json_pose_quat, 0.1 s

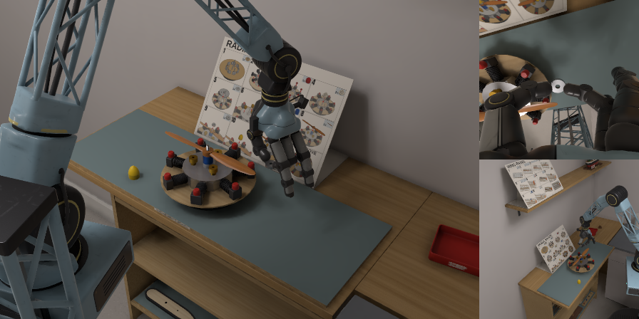R 542 -300 1038, 1 -1 -100, -59 -81 0, 18, tips 0 -24 158, 30 100 174, 0 17 160, -30 100 174. Base. Camera -526 -553 1844, 77 24 -59, 31 -95 1
{"arm": {"position": [0.542, -0.300, 1.038], "rotation": [0.002, 0.951, -0.308, 0.004], "gripper": 0.018, "thumb": [0.000, -0.024, 0.158], "index": [0.030, 0.100, 0.174], "middle": [0.000, 0.017, 0.160], "ring": [-0.030, 0.100, 0.174]}, "base": [0.000, 0.000, 0.000]}

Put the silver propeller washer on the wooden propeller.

{"arm": {"position": [0.546, -0.241, 1.063], "rotation": [0.000, 0.988, -0.154, -0.002], "gripper": 0.004, "thumb": [0.000, -0.022, 0.157], "middle": [0.000, 0.012, 0.158]}}
